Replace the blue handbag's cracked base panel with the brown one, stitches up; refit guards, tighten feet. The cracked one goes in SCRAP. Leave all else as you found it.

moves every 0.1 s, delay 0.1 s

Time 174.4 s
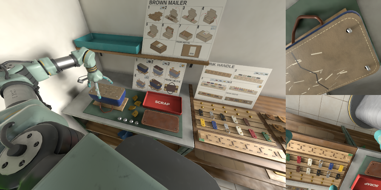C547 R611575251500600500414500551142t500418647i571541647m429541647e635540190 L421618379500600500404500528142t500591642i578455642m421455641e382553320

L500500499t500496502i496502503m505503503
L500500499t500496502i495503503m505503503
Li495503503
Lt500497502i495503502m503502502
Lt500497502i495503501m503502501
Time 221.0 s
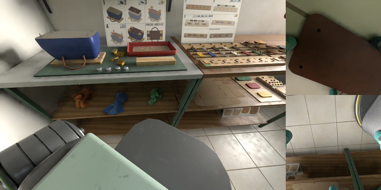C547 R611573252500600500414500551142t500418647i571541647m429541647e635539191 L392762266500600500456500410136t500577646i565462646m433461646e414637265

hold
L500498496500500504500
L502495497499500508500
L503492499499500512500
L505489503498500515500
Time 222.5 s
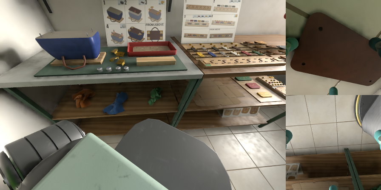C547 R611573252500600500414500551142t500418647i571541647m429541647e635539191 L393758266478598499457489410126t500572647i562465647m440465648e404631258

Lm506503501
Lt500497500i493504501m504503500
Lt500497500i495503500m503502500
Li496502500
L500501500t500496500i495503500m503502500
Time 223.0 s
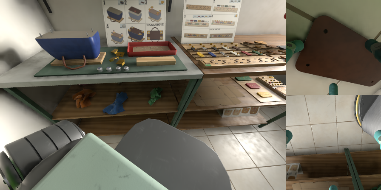C547 R611573252500600500414500551142t500418647i571541647m429541647e635539191 L393758266478598498457489410111t500566648i554469648m446469648e404631258

Lt500501499i504497499m496497498
Lt500500499i502499499m497498499
Lt500495499i496502499m502501499
L501501501t500493500i494504500m507504500
Lt500501500i503498499m500500499
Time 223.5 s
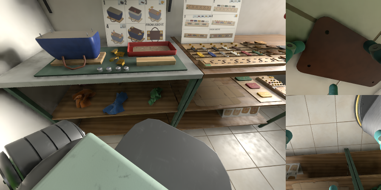C547 R611573252500600500414500551142t500418647i571541647m429541647e635539191 L393759266478598498457489410103t500561647i551471647m448470647e404631258

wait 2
L500500500t500498500i502499500m500500499
Lm501501500
Lt500496500i499500500
L500501500t500496500i494503500m506503501
Lt500495500i491505500m508505501
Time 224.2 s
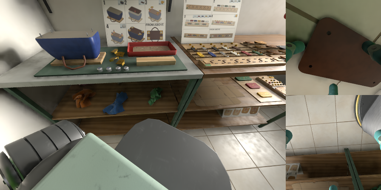C547 R611573252500600500414500551142t500418647i571541647m429541647e635539191 L393759266478598499457489410106t500561647i553470647m447469646e404632259

Lt500495500m508504500
Lt500495500i493504500m507504500
Lt500501500i504498500m496498500
Lt500501500i503499500m497499500
Lt500500499
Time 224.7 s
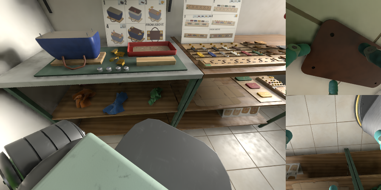C547 R611573252500600500414500551142t500418647i571541647m429541647e635539191 L393759266478598499457489410094t500556647i546473647m453473647e405632259

L500500500t500496500i499501500m503501500
Lt500497500i496502500m503502500
L500501500t500494500i491505499m508504499
Li491505499m507504499
Lt500499500i502499500m499499500
Lt500502500
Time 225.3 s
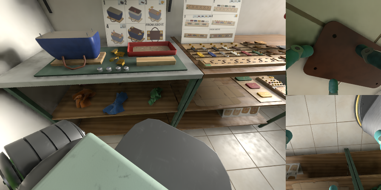C547 R611573252500600500414500551142t500418647i571541647m429541647e635539191 L393759266478598499457489410079t500550647i540477646m459476646e406632259

hold
Lt500498500i500500501m501501500
Li499500500
L500501500t500495500i497502500m504502500
Lt500498500i497502500
Lt500494499i492505499m507504499
Lt500494499i491505499m508505499
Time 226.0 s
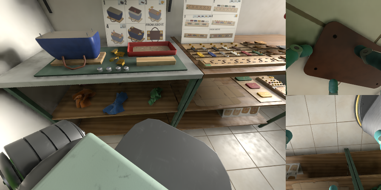C547 R611573252500600500414500551142t500418647i571541647m429541647e635539191 L393760266478598499457489410079t500547647i541477646m459476647e406632259

Lt500494499i492505499m507504499
Lt500502501i504498501m497498501
Lt500501501i503498501m498499501
hold
L500500500t500496500i498501500m503502500
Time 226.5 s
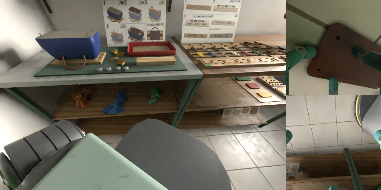C547 R611573252500600500414500551142t500418647i571541647m429541647e635539191 L393760266478598499457489410070t500544647i537479646m463478647e406633259

Li496502499m504503499
L500501500t500494499i492505499m508505498
Lt500494499i492505499m508504499
Lt500501500i501499501m498499501
Lt500503501
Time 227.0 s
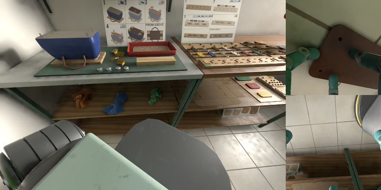C547 R611573252500600500414500551142t500418647i571541647m429541647e635539191 L393760266478598499457489410054t500536646i530483646m471483646e407633259

hold
Lt500498500i499500500m501500500
L500500500i499500500
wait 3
Lt500499500i499501500m502501500
L500501500t500495499i494503499m506504498
Lt500494499i493504498m508505498
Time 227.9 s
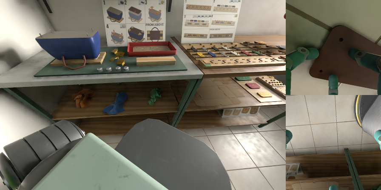C547 R611573252500600500414500551142t500418647i571541647m429541647e635539191 L393760266478598499457489410057t500537646i531482646m469482647e407633259

Lt500494499i493504498m507504498
Lt500496499i495503499m505503499
Lt500502501i503498502m496498502
Lt500501501i502499502m498499502
Lt500497500i497502500m503502500
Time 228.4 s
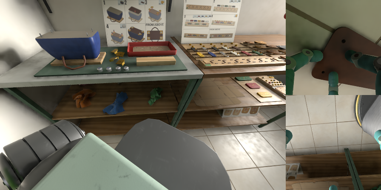C547 R611573252500600500414500551142t500418647i571541647m429541647e635539191 L393761266478598499457489410045t500531646i526485646m475485646e407633259

Lt500495499i494504498m507504498
Lt500495499i494504498
Lt500502501i503498501m496498501
Li505497502
Li506496502
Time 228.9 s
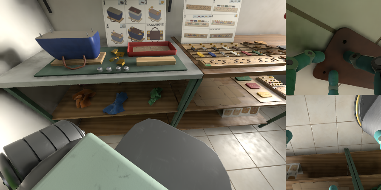C547 R611573252500600500414500551142t500418647i571541647m429541647e635539191 L393761266478598499457489410041t500529646i525486646m476486646e407633259

Li502499501
hold
L500500500
L499500500
L496500499i501499500
L494500499
L492500499
L492500500
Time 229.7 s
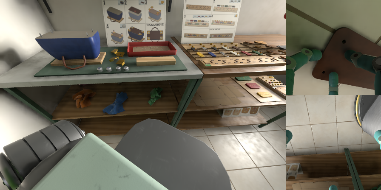C547 R611573252500600500414500551142t500418647i571541647m429541647e635539191 L393761266478598499457489410045t500530647i527484646m474485646e407633260

L500500500
hold
hold
Li500500501
hold
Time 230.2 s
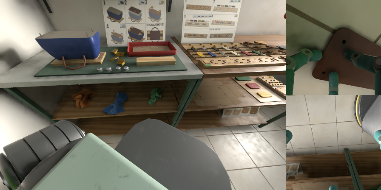C547 R611573252500600500414500551142t500418647i571541647m429541647e635539191 L392761266478598499457489410044t500530647i526485646m474485646e407633260

Li501500501
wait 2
L499499500
L498499500i502500500
L496499500
L495499500i502500500
L495499500i501500500
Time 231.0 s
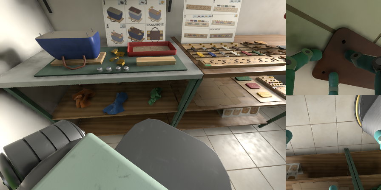C547 R611573252500600500414500551142t500418647i571541647m429541647e635539191 L392760265478598498457489410045t500530647i527485647m474485646e407633260

L495499500i499500500
L495500500i499500500
L496500500
L496500500
L496499499
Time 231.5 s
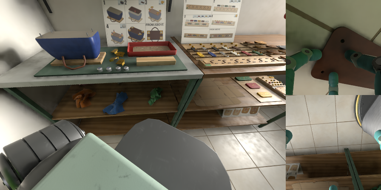C547 R611573252500600500414500551142t500418647i571541647m429541647e635539191 L390760266478598499457489410045t500530647i527485647m474485646e407633260

L495499499
L496499499i499500500
L496500499
L496500500
L496500500
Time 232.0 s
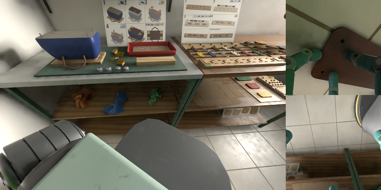C547 R611573252500600500414500551142t500418647i571541647m429541647e635539191 L388760265478598498457489410045t500530647i527484647m474485646e407633260

L496499500
L495499500
L495500500
L494500500
L500500500500500500500
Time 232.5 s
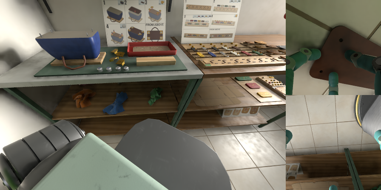C547 R611573252500600500414500551142t500418647i571541647m429541647e635539191 L387760265478598499457489410046t500530647i529483647m474485646e407633261

Li496502499
Li495502499
L500500500500500501500i495502499
Li495502499
Li495503499
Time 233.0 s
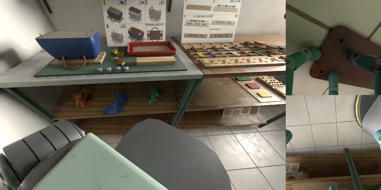C547 R611573252500600500414500551142t500418647i571541647m429541647e635539191 L387760265479598498457489410046t500530647i528484647m474485646e407633261

hold
L503499499500500504500i495503499
L507498499499500509500i494502499
L510497500499500515500
L510497501499500519500
